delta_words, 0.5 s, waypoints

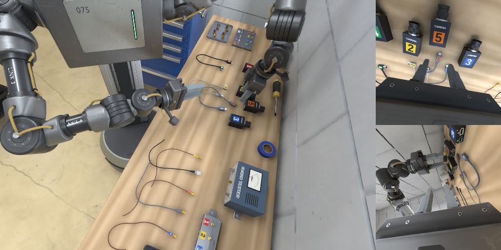R 91 477 462, 88 10 46, -14 99 5, 28. L 284 528 507, -16 99 6, -32 1 -95, 46. Camera 609, 9 83 54, 99 -11 0

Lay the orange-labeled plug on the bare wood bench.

R right 0 L right 3 up 31 away 2 tipaway 0 open 4
